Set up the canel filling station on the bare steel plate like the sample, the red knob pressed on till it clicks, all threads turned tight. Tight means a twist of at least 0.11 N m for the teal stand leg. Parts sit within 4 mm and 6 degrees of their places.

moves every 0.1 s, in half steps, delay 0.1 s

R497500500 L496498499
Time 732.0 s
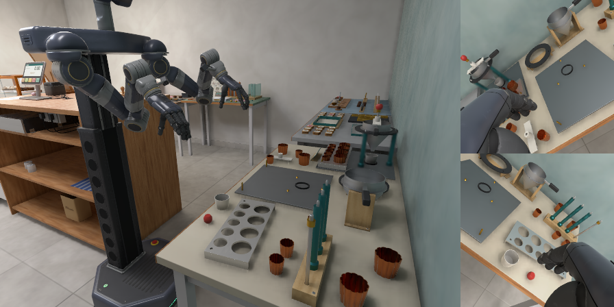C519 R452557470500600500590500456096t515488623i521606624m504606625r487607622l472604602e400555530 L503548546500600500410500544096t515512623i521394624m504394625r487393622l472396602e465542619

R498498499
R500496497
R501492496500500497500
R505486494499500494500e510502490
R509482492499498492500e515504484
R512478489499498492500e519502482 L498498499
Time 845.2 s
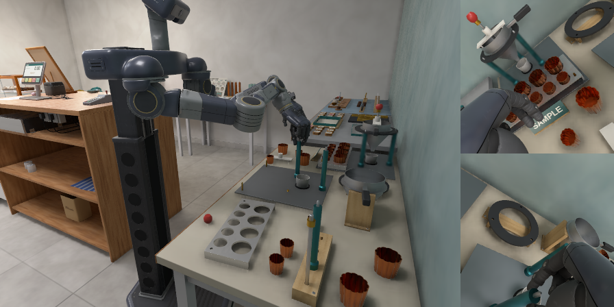C519 R569579504500600500576500435004t511532624i520557626m507545569r490542562l478540556e514539451 L579578577500600500412499547058t515490624i524417625m506417625r490460566l479461559e491561610

hold
Rt505498500i496502500
Rt505496500i498505500
Rt503496500
Rt496498499i504502499
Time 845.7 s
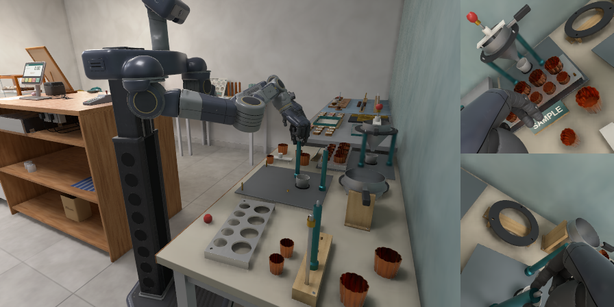C519 R569579504500600500576500435009t516529624i516561626m507545569r490542562l478540556e514539452 L579578577500600500412499547058t515490624i524417625m506417625r490460566l479461559e491561610

Rt490501500i509499500
Rt487505500i511495500
Rt491507500i508494500
Rt499510499i501491498
Rt508514498i495487496
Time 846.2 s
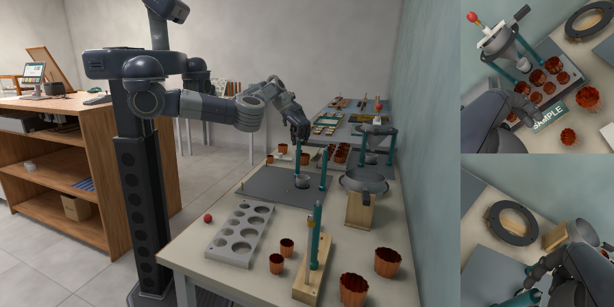C519 R569579504500600500576500435003t503533624i528557625m507545569r490542562l478540556e514538452 L579578577500600500412499547058t515490624i524417625m506417625r490460566l479461559e491561610

Rt513516497i493483494
Rt515510498i494487495
hold
Rt514511497i494486494
Rt513514495
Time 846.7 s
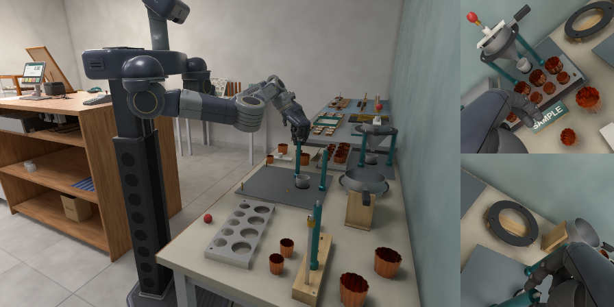C519 R569579504500600500576500435001t508535625i524556626m507545569r490542562l478540556e514538451 L579578577500600500412499547058t515490624i524417625m506417625r490460566l479461559e491561610

Rt513516494i496484493
hold
Rt512519493i499483492
hold
hold
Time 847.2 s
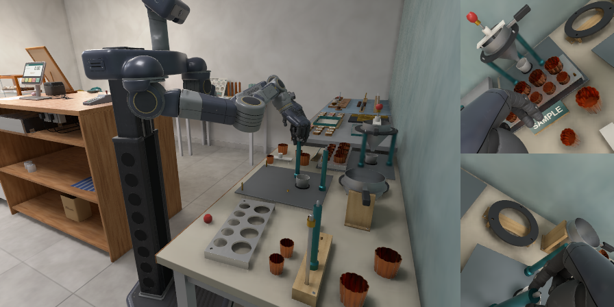C519 R569579504500600500576500435004t512532624i518558626m507545569r490542562l478540556e514538451 L579578577500600500412499547058t515490624i524417625m506417625r490460566l479461559e491561610

Rt504499500i498501500
Rt504496500i498504500
Rt503496500i498504500
Rt499497499i502503499
Rt492500499i507500499
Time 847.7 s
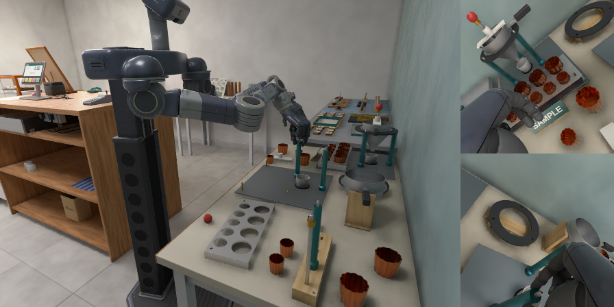C519 R569579504500600500576500435010t516528624i515562626m507545569r490542562l478540556e514539452 L579578577500600500412499547058t515490624i524417625m506417625r490460566l479461559e491561610

Rt488504500i511497500
Rt488506500i510494500
Rt496508500i505493500
Rt505512498i497488497
Rt512516497i493484494
